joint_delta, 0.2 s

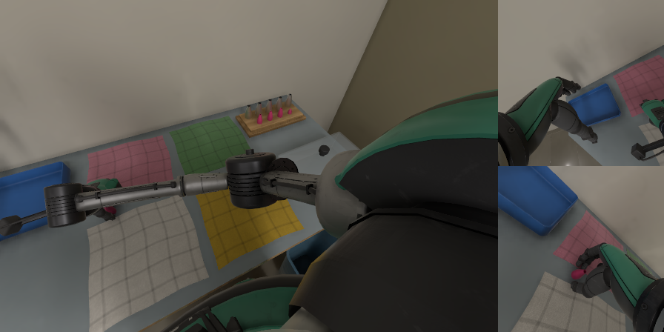R joints 53 -1 -74 73 11 -83 78, 506 104 16, 0 -1 -100, 99 -15 0, 33, tips 15 23 125, 24 71 126, 7 71 126, -10 40 66, -21 39 60. L joints 55 26 -12 104 30 -111 18, 545 241 324, 0 0 -100, -100 0 0, 96, tips 15 12 123, 21 -106 124, 4 -106 125, -13 -107 122, -28 -104 102. Torso joints 307. Base. Head -36 49. Camera 91 -45 536, 49 -38 -78, -58 -81 4

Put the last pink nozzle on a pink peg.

R500501500500500500500494t500505500i500496500m499496500r500500500l500500499 B500500500
